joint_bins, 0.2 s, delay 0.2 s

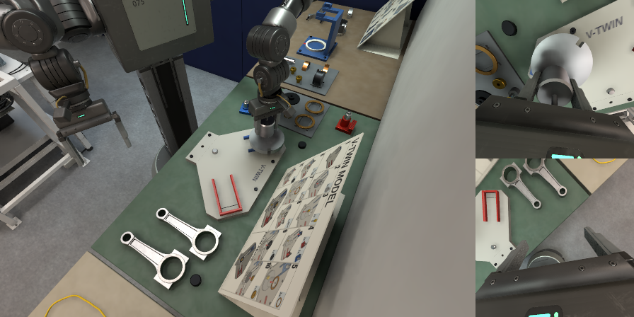R joints 134 51 -124 140 -70 -6 -1, 454 -335 198, 40 -3 -91, -8 -100 0, 110. L joints 106 14 -116 94 -67 14 -20, 544 125 87, 0 0 -100, -16 -99 0, 55. Torso joints 724. Base. Camera 984 -255 705, -51 31 -81, 55 84 -3

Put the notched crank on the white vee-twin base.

128 128 128 128 128 128 128 255 129 121 128 132 130 129 110 103 128 128 128 128
